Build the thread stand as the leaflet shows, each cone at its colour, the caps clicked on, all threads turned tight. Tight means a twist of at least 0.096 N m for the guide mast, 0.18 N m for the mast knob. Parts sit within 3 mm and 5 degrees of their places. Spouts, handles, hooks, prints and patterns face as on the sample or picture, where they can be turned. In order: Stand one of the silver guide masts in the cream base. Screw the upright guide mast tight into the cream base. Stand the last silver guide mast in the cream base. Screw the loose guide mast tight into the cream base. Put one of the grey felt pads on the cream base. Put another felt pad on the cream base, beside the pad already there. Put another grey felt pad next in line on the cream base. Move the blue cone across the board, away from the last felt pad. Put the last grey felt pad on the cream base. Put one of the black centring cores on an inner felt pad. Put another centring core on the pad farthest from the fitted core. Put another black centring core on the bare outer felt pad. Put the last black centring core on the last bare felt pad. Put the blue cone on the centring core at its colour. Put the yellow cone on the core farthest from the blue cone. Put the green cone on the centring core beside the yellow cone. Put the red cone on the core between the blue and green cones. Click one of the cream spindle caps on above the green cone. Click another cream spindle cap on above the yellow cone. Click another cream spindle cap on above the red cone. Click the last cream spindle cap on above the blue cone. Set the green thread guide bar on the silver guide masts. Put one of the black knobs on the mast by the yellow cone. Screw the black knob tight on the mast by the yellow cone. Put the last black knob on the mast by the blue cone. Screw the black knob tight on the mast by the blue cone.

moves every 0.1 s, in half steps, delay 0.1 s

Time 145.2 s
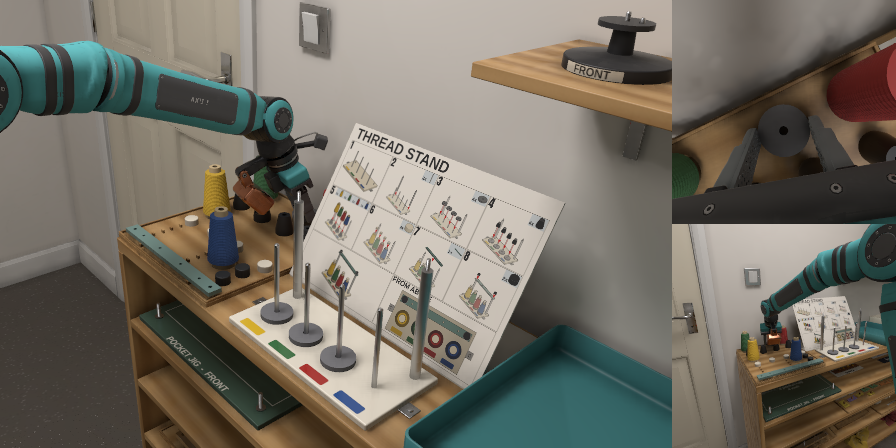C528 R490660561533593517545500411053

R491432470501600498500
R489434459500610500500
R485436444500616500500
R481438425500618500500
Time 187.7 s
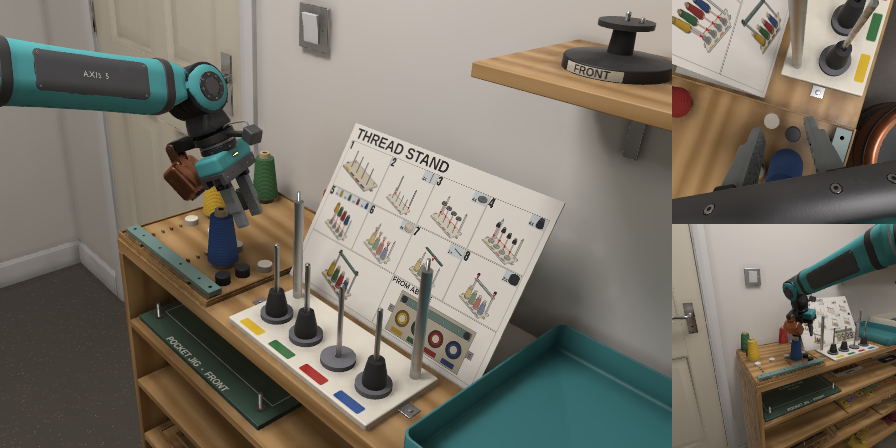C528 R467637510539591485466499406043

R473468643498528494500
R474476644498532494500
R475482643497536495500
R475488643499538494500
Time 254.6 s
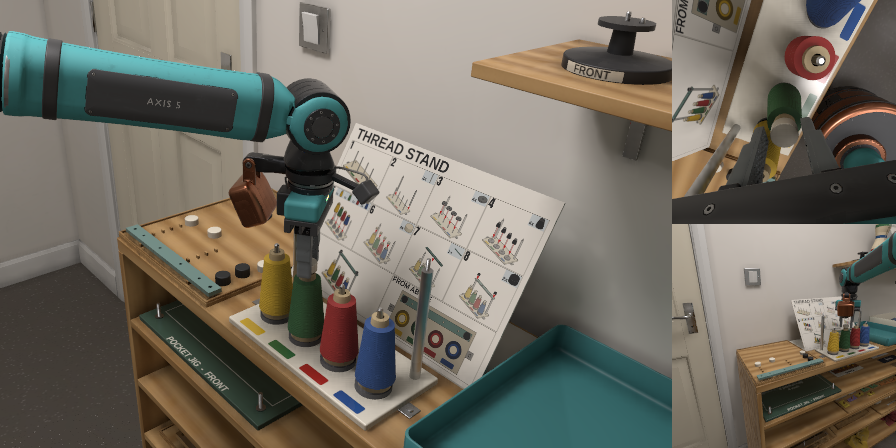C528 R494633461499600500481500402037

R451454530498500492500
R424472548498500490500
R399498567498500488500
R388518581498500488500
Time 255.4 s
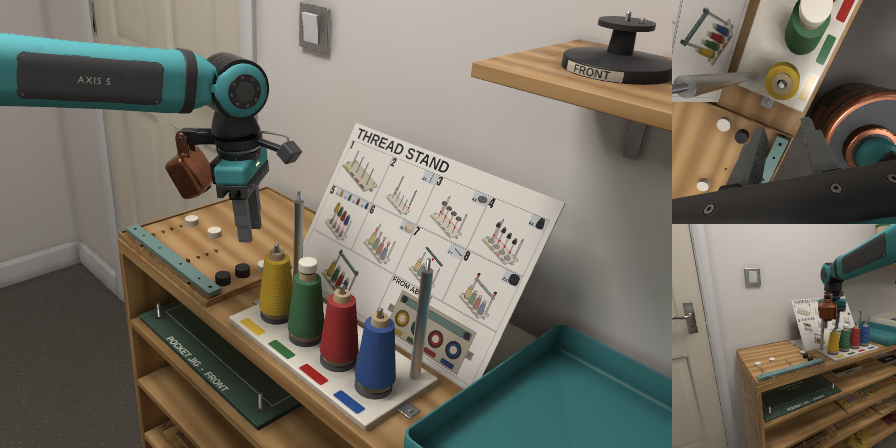C528 R469631482510599497480499402037

R437552635501498494500
R440554638
R444554639501500496500
R449554636
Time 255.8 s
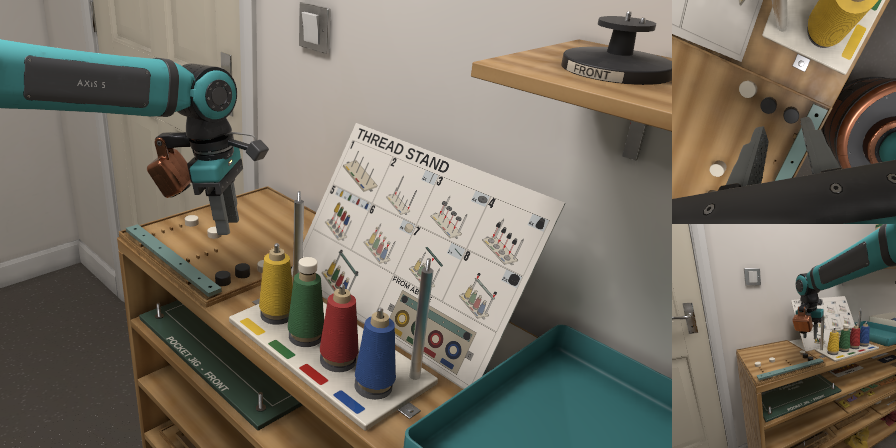C528 R458640504515599497481500402037

R454552631499500496500
R459548624501500496500
R465544613501500496500
R473540599501500496500
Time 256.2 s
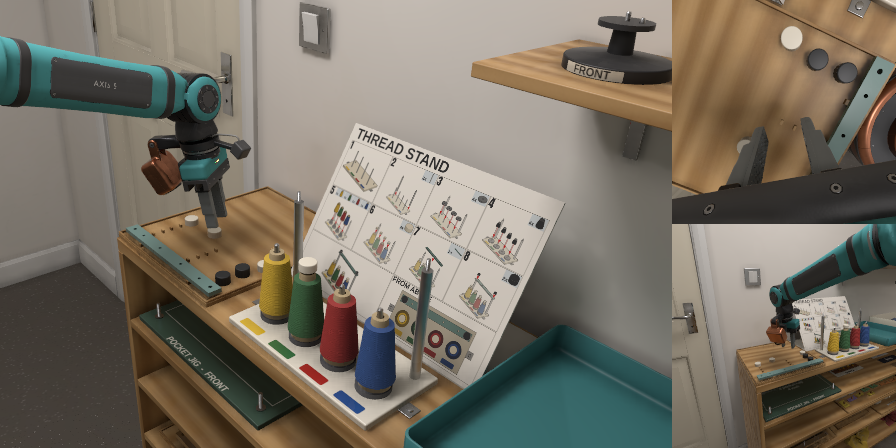C528 R449649528517598496481499402037

R480530575
R486520552
R493508526
hold
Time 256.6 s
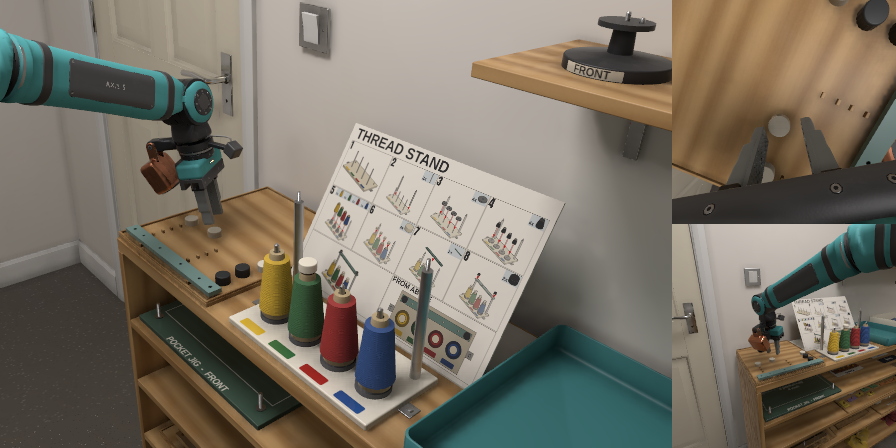C528 R445656542519598496480500402037

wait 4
R500498498
hold
hold
R500502498
R500510498500500498500
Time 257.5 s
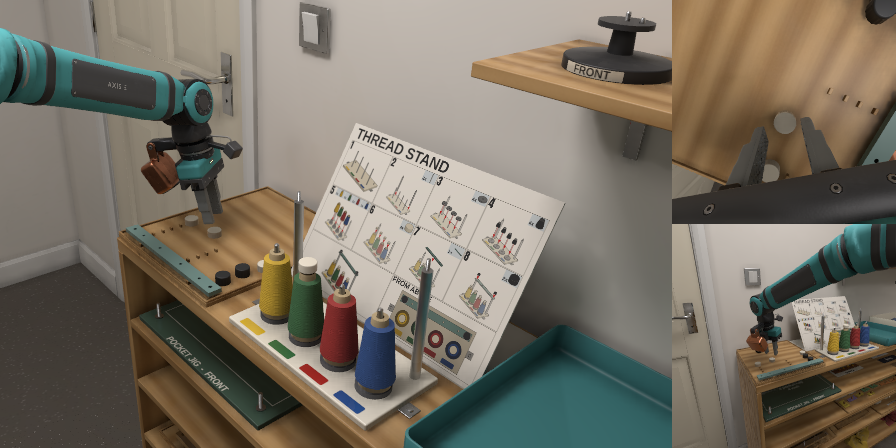C528 R445656544519598496481500402037

R500520498
R500530498
R500534498
R500534498
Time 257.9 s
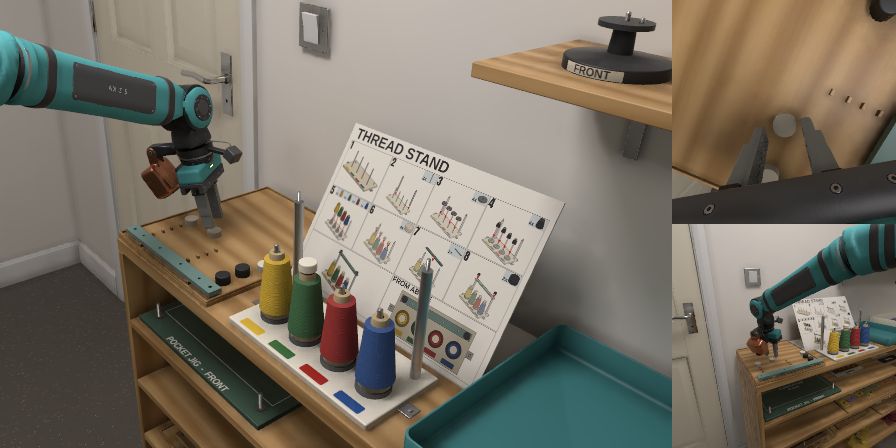C528 R445659543520598496481500402037

R500526498
R500514498
R500504498
hold
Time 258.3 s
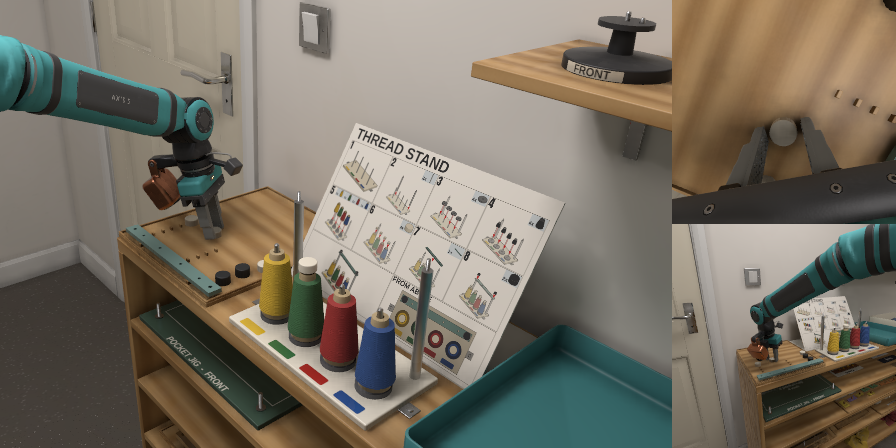C528 R445665543520598496481500402037

hold
hold
R500498500500500500480
hold
hold
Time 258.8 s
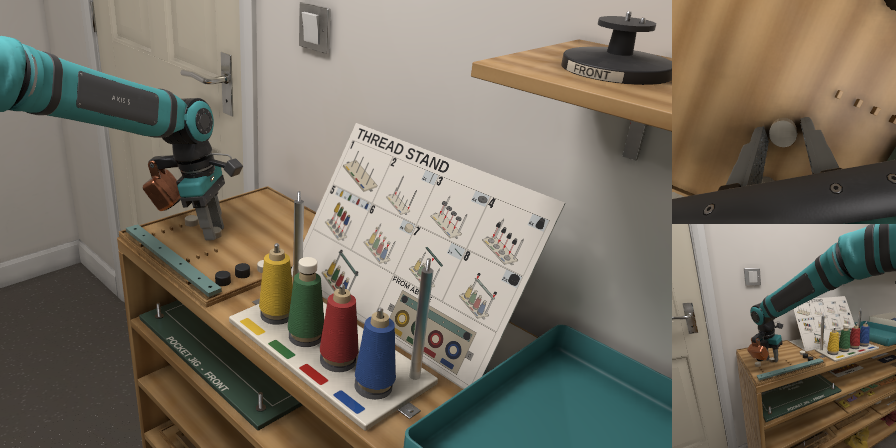C528 R445665543520598496481500402036

R498498498
R499494496
R501486494
R507470484
R518452468
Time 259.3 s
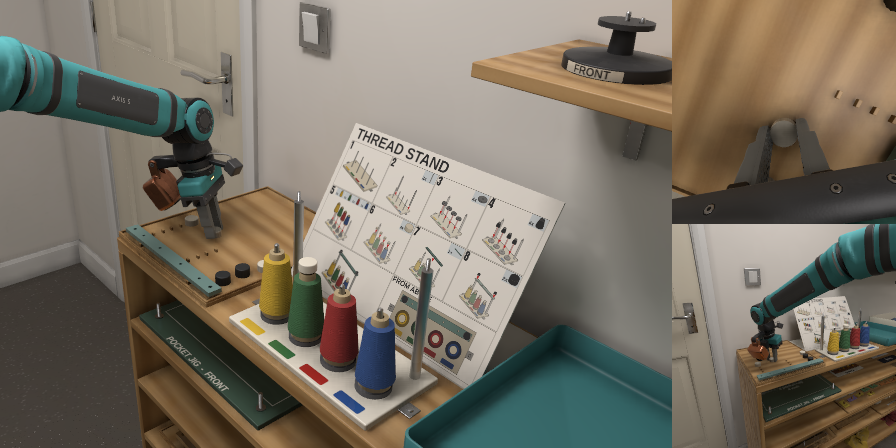C528 R446664543520598496481500402027

R533434442
R549424417
R560418399
R564416390
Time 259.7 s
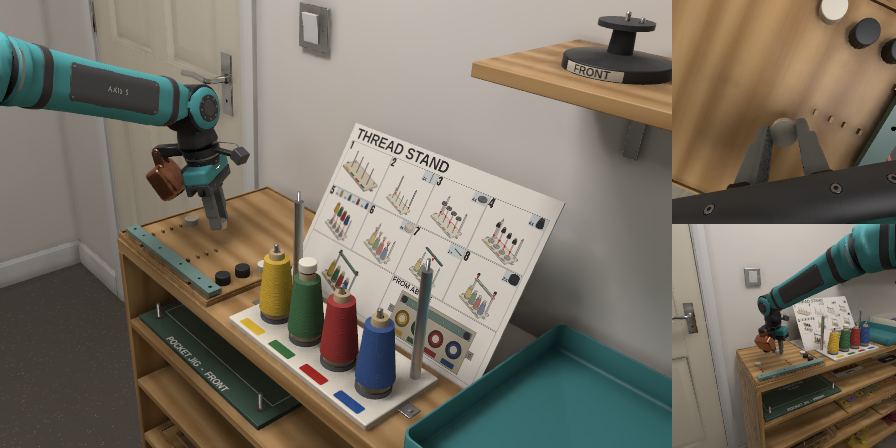C528 R451655535519598496481500402027

R567416385
R567416385
R569418383
R568422381
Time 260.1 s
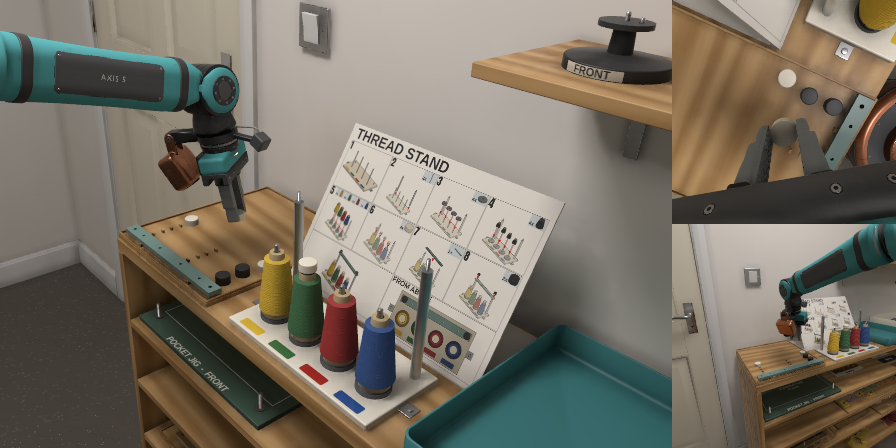C528 R462640516519598497481501402027

R568430377
R563442374
R557460377
R548480383498500498500
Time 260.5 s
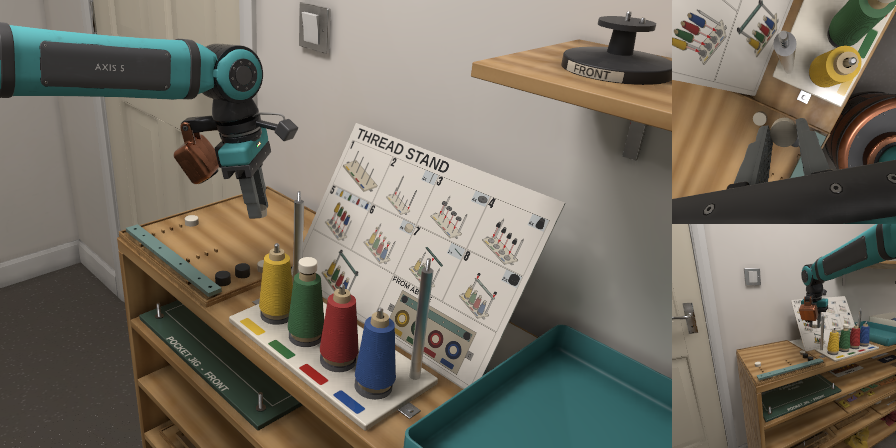C528 R474628495519598497481501402027

R536498403
R525506430
R514508459
hold
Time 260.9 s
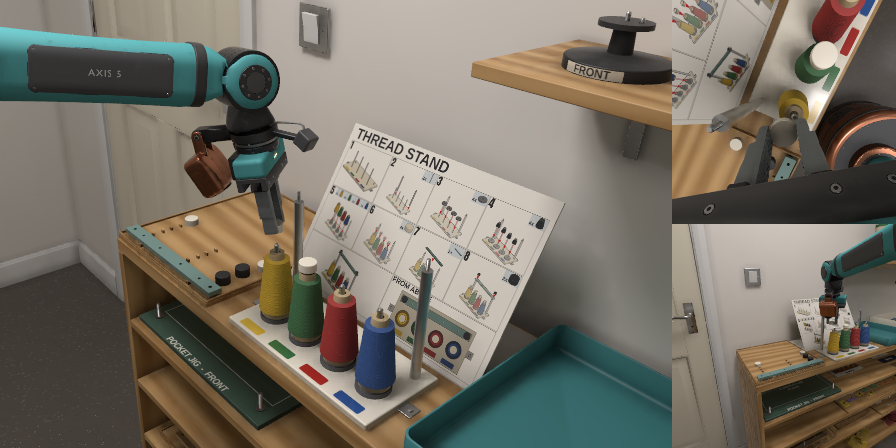C528 R481626477520598496481500402027

hold
hold
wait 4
R496496501
hold
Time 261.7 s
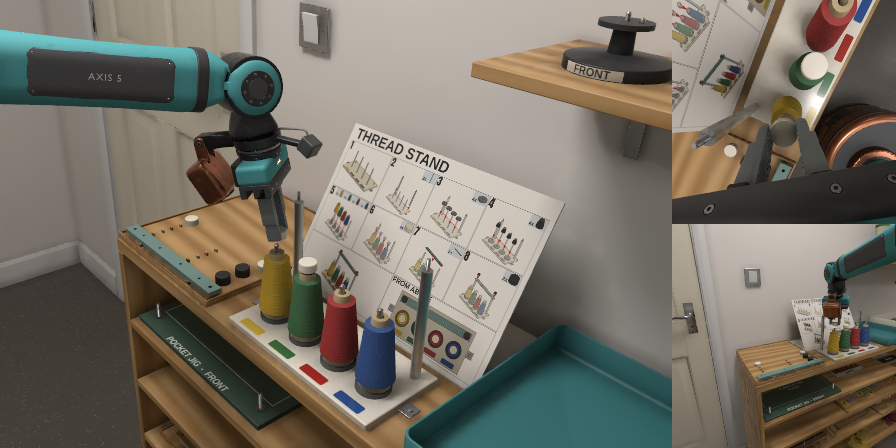C528 R482627475520598496481500402027

hold
R498498498
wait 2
R498500498
R498502498
R498506498
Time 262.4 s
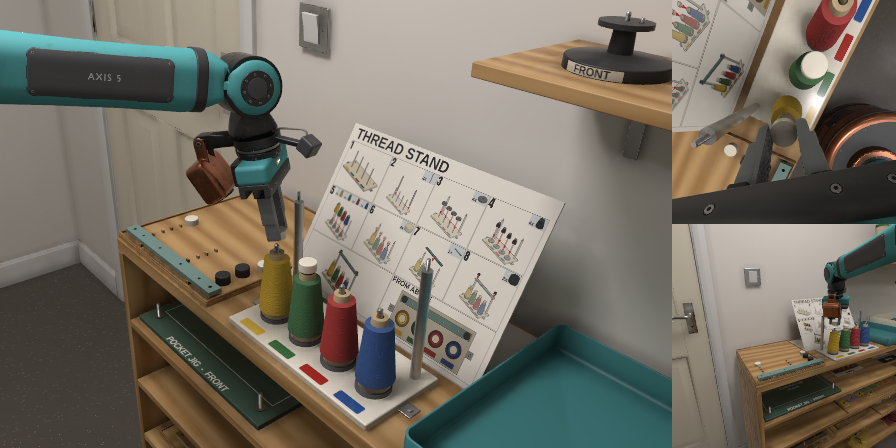C528 R482628475520598496481500402027

R498512498
R498518498
R498520498
R498522498
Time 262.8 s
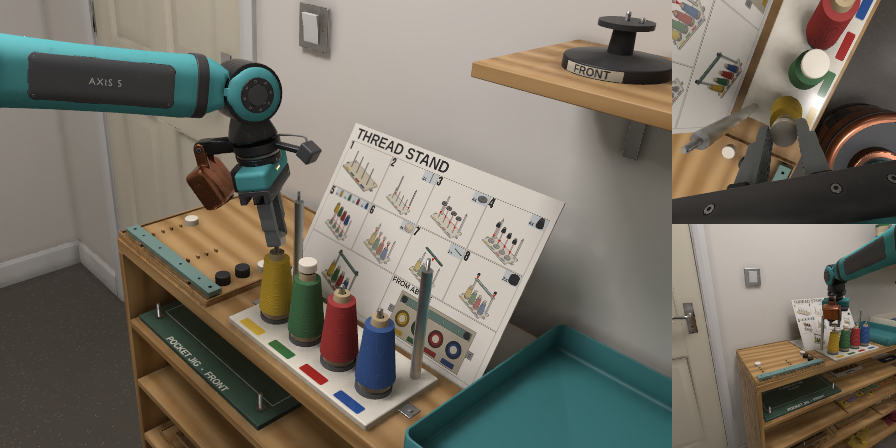C528 R482630475520598496481500402027

R498522498
R498522498
R498516498
R498518500
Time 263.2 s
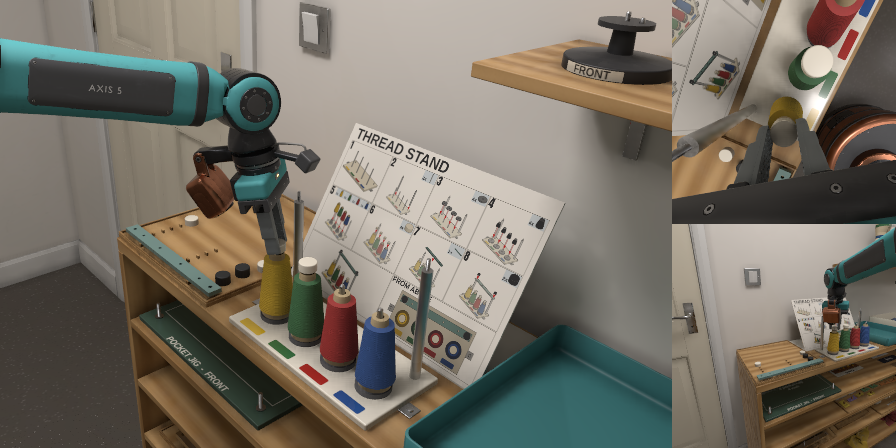C528 R482633475521598496481500402027

R498520500
R498520500
hold
hold
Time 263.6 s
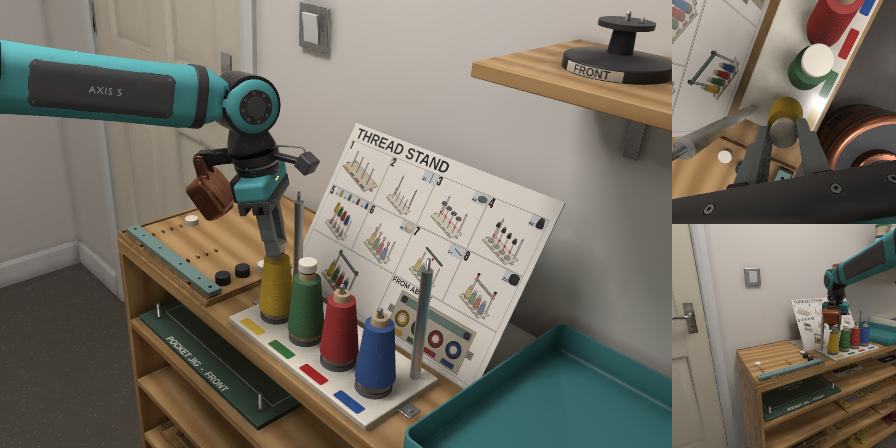C528 R482634475521598496481500402027

hold
R498510498
R498506498
R498502498
R498498500
hold
R498498500500500500510
hold
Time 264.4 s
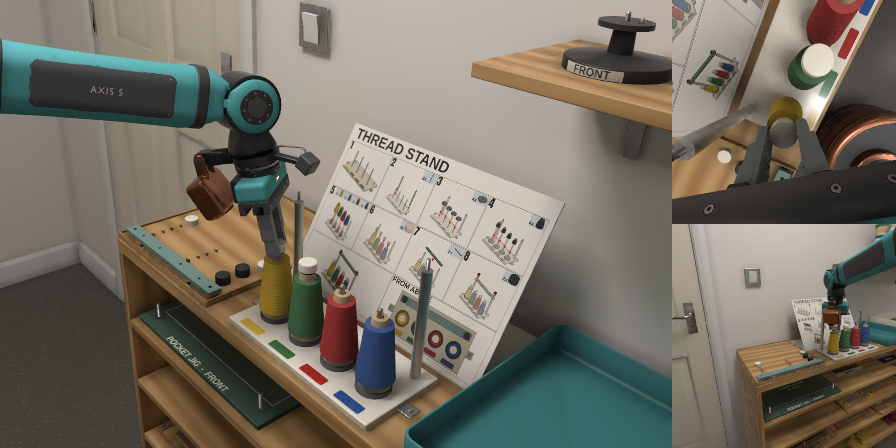C528 R482634475520598495481499402027

hold
R498496498
R498494498
R496488499
R494478499
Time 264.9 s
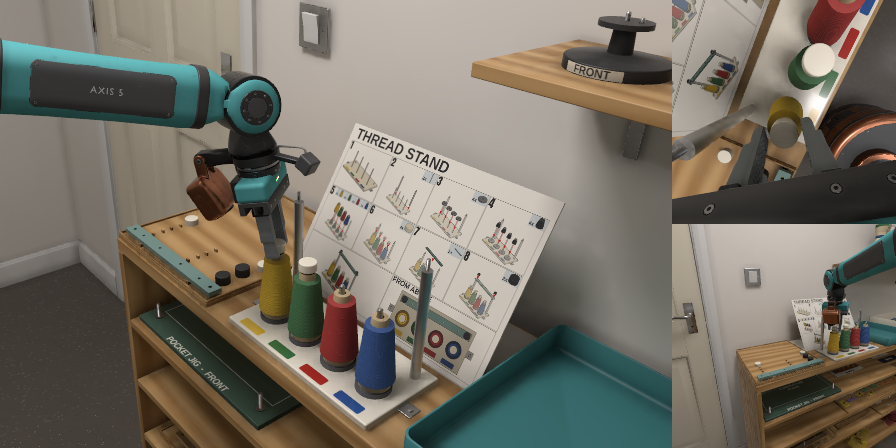C528 R482634475520598496481499402037

R482458503
R467444511
R448444527501498504500
R436460547501494506500
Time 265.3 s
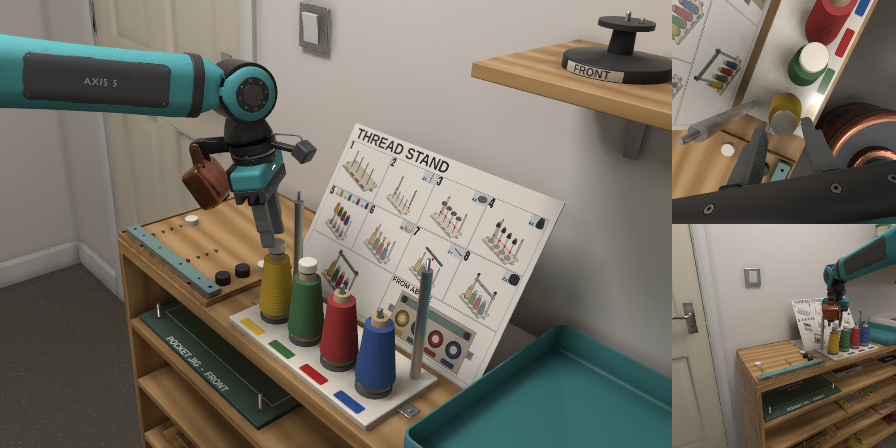C528 R480628476520598496481500402037

R431488573502492508500
R430518596502490510500
R430540611502492512500
R432552620504492510500
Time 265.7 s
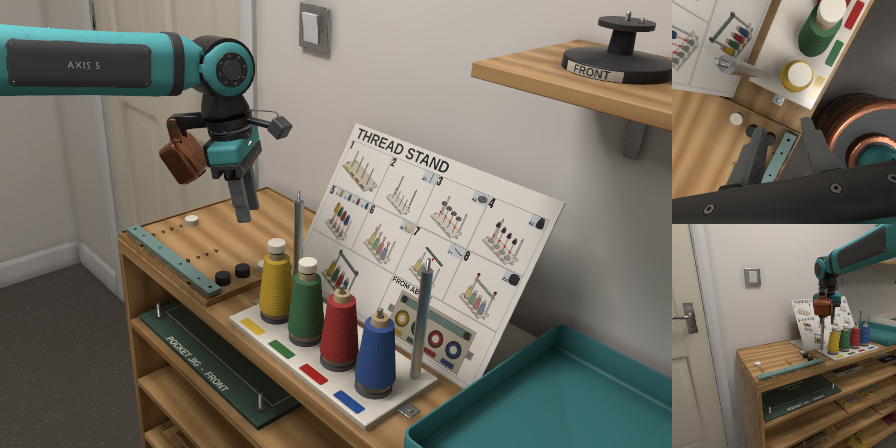C528 R468625487517599497485499401037

R431554623503494508500
R430556624503494508500
R431556625
R432558627503496506500
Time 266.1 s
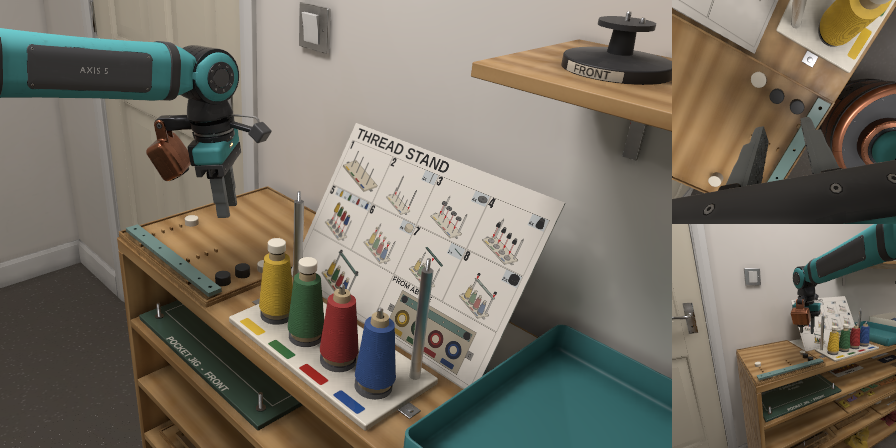C528 R457634508512599498489499401037

R431556626503494506500
R431556624503494508500
R431556623503494508500
R434558620501492510500
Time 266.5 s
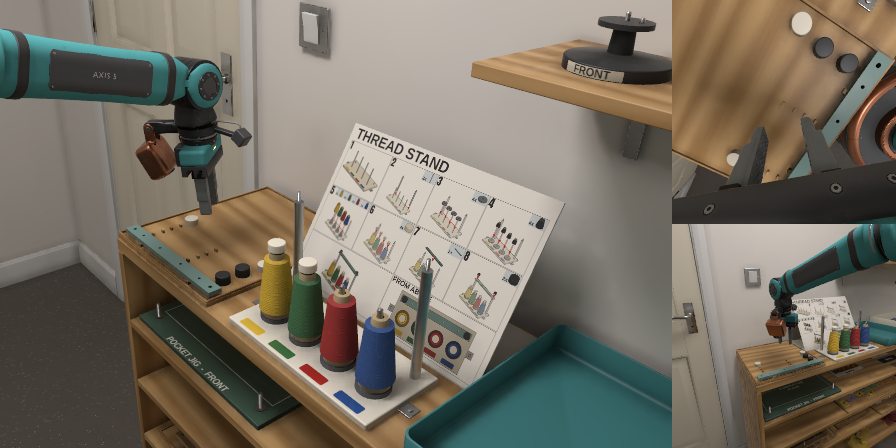C528 R445644530509600499492500400037

R440554609501492510500
R448548596503492512500
R463534568502494508500
R476522545502496506500
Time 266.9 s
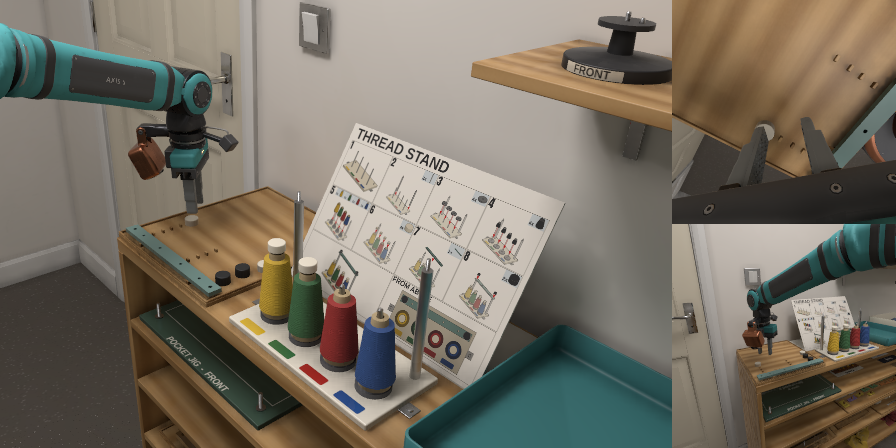C528 R435654549503600499496499400037

R487510522
R494504508502498502500
hold
hold
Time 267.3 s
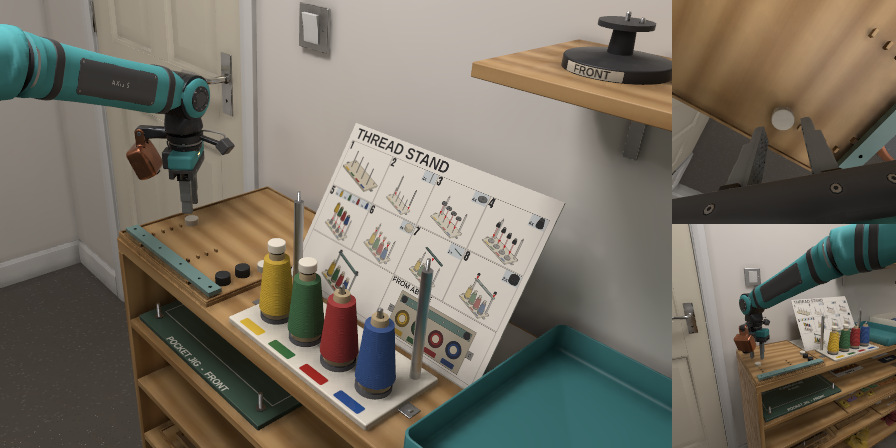C528 R431657555501600500498500400037

hold
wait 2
R502498498
hold
hold
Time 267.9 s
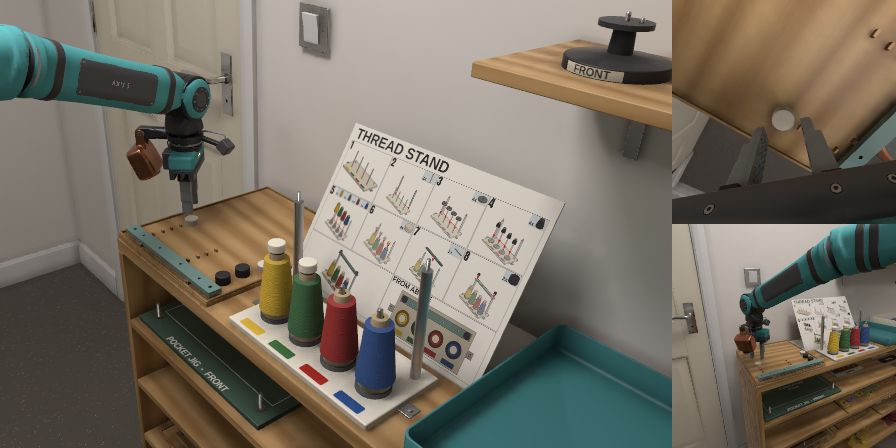C528 R432657555500600500498500400037

hold
R500502500
R500508500
R498520500
R498528498
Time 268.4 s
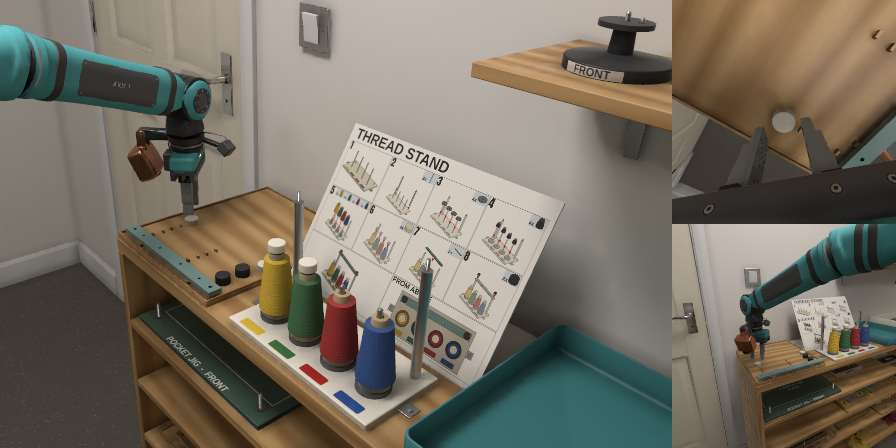C528 R432658555500600500498500400037

R498534498
R500534498
R500526498
R500514500
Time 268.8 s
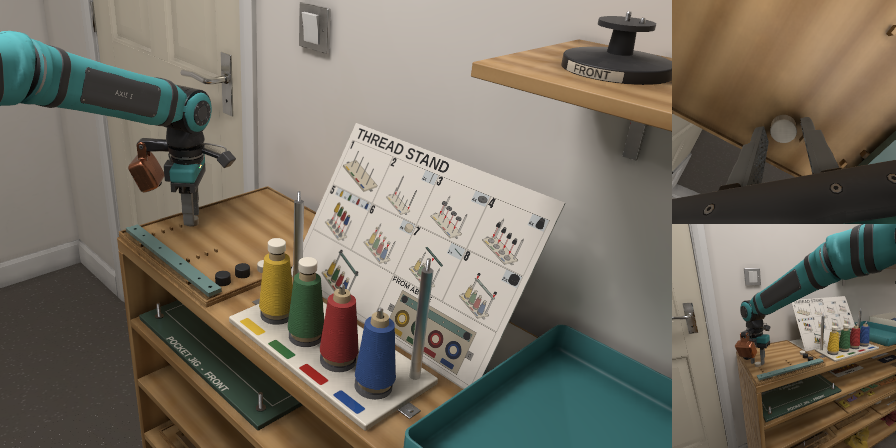C528 R432664555500600500498500400037

R498504498
hold
hold
hold
R500498500498500500480
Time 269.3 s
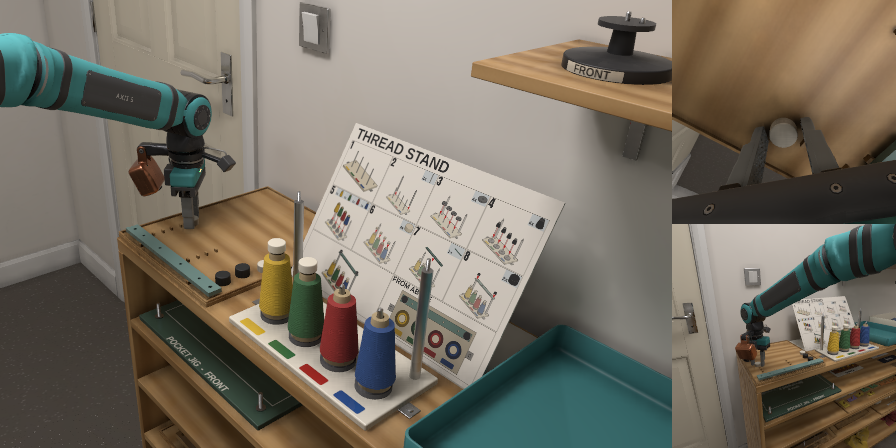C528 R431665555500600500498500400037

hold
hold
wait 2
R502490496
R504478490
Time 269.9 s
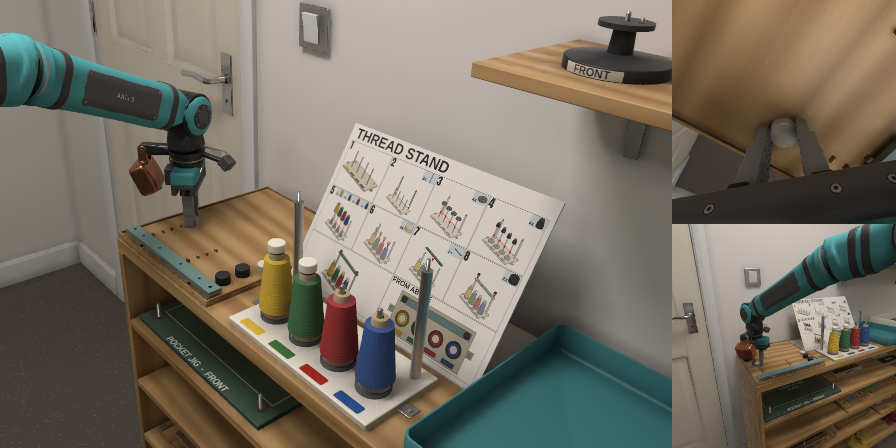C528 R432665556500600499498499400027

R516460472502502500500
R529444452
R549430425500504500500
R562422406500504500500
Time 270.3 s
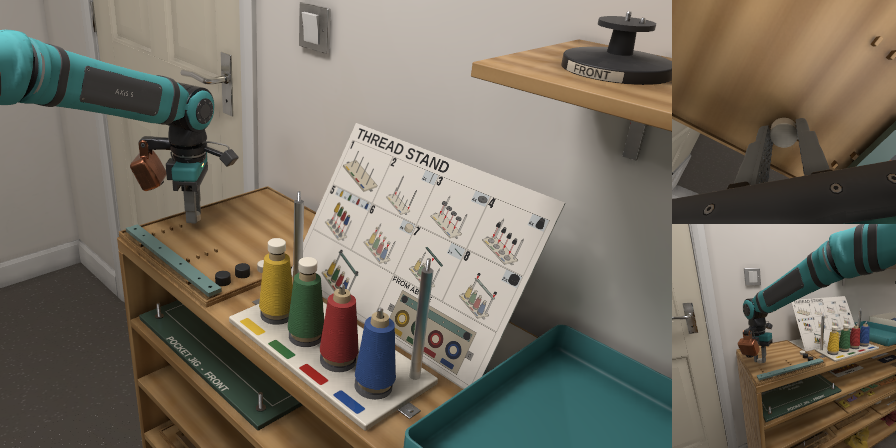C528 R434660552500600500498500400027

R571420392500506500500
R574420383500506500500
R575420381498506500500
R576420382498506498500
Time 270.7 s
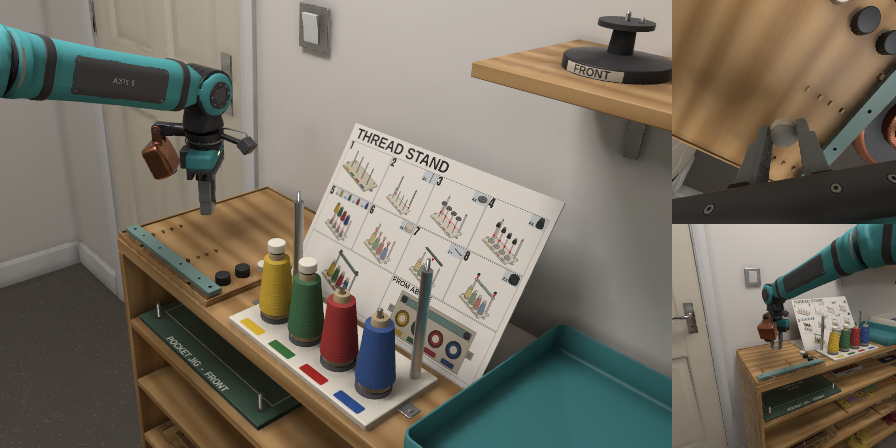C528 R446647534500600501495501400027

R575420383498506498500
R576420382498506498500
R577420382498506498500
R578420383498506498500
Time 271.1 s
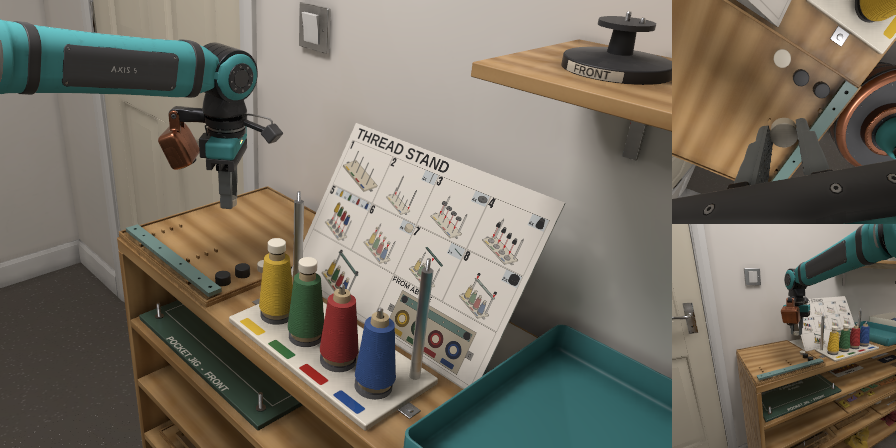C528 R459633514500600500491500400027

R577422382498506498500
R578426383498506500500
R581442382498506500500
R582462381498506500500
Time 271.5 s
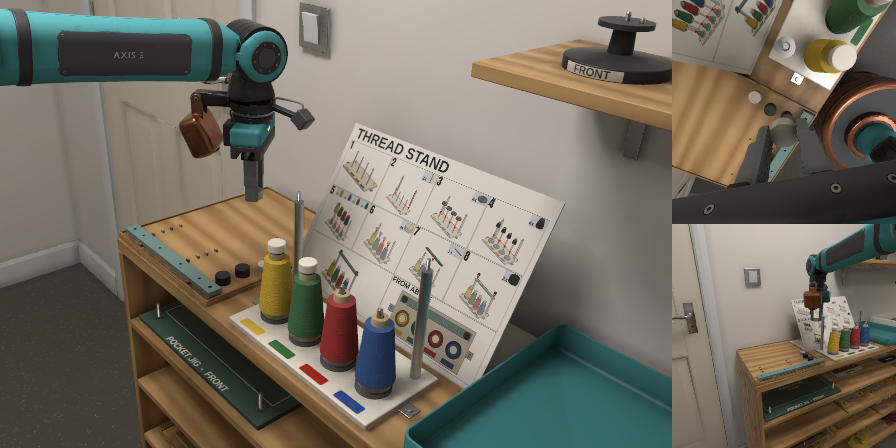C528 R473620494500600500488500401027

R585492380498506498500
R588518377498506498500
R589536378500506498500
R588544379500506498500
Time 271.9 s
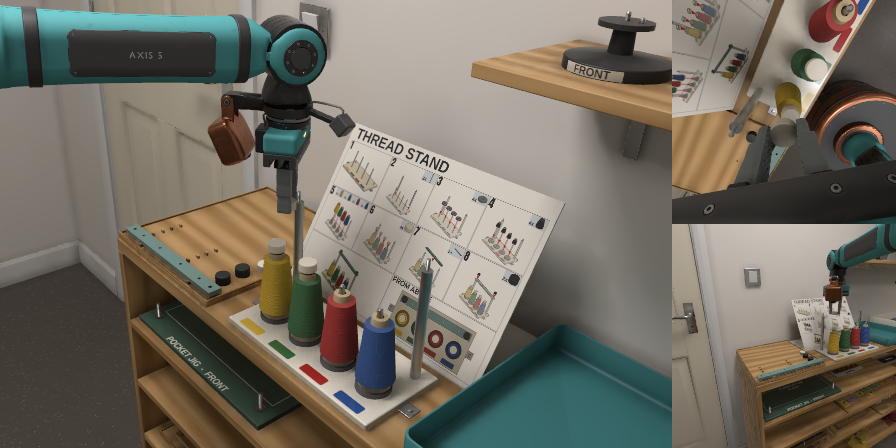C528 R487617473500600500484500401027

R580544387
R572542400498504498500
R553534425
R536524451
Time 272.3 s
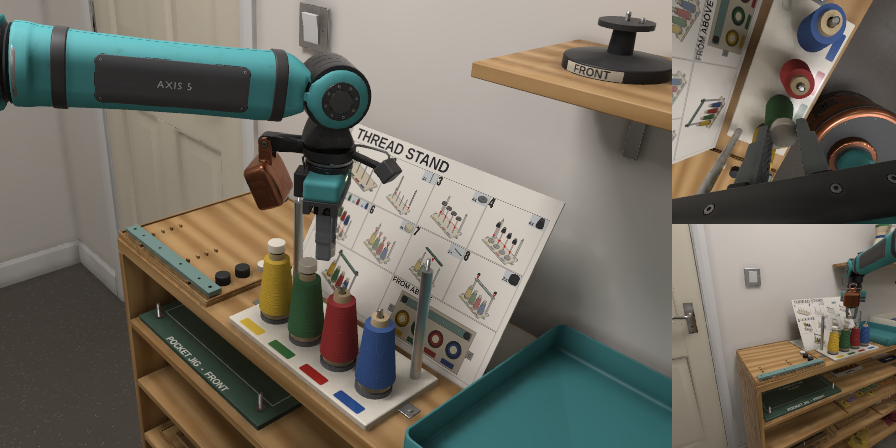C528 R502624453500600500482500402027

R515512475
hold
hold
hold
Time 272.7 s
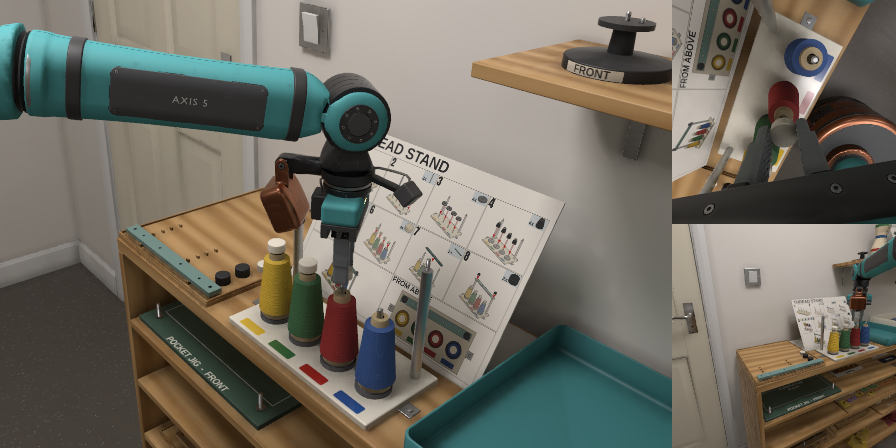C528 R507628447500600500481500402027

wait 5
R496498501
R496502501500502500500
R496506501
R498512498
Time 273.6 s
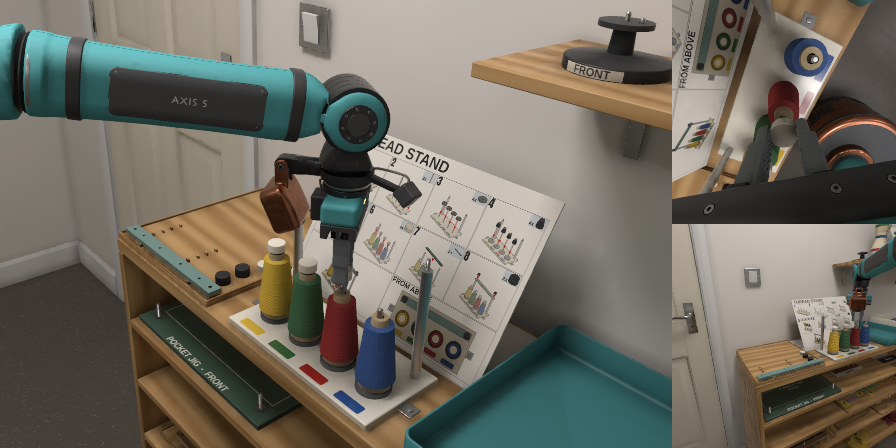C528 R507628447500600499480500402027

R498518498
R498522498
R496522499
R498520498
